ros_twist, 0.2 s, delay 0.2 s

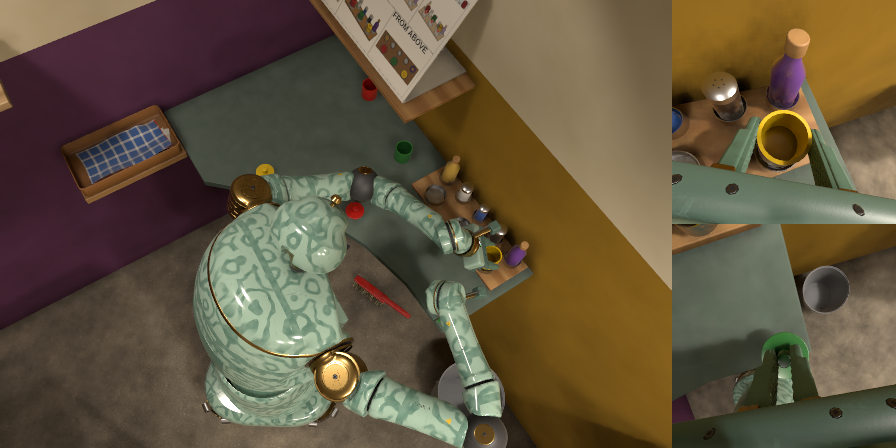R 450 -207 61, 24 0 -97, 2 -100 0, 15. L 639 -136 73, 64 -29 -71, -43 -90 -1, 51. Base. Camera -15 -384 1451, 22 34 -91, 88 -47 3

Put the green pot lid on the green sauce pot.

right_twist: {linear: {x: 0.000, y: 0.000, z: 0.000}, angular: {x: 0.00, y: 0.00, z: 0.00}}
right_gripper: {position: 0.000}
left_twist: {linear: {x: 0.003, y: -0.001, z: -0.017}, angular: {x: 0.00, y: 0.00, z: 0.00}}
left_gripper: {position: 0.045}
cmd_vel: {linear: {x: 0.000, y: 0.000}, angular: {z: 0.00}}
